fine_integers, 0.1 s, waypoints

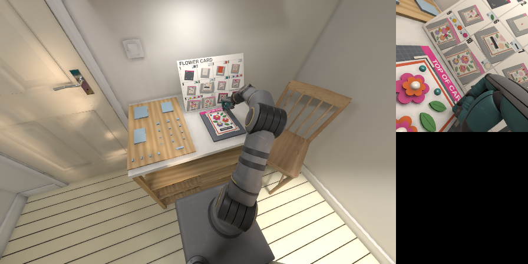R 572 -219 33, 5 1 -100, 96 27 5, 0, tips 18 37 68, 14 40 104, 5 36 62. Base. Head -18 50. Camera 13 134 578, 61 -20 -77, -31 -95 0
57236,-21912,3325,18724,24803,618,0,1815,3742,6767,1449,3982,10449,478,3609,6212,0,0,0,-3128,8725

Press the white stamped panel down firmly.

52275,-21933,4780,18801,24783,591,0,1878,3831,6819,1418,4058,10505,477,3608,6202,-3,-11,2,-3106,8728
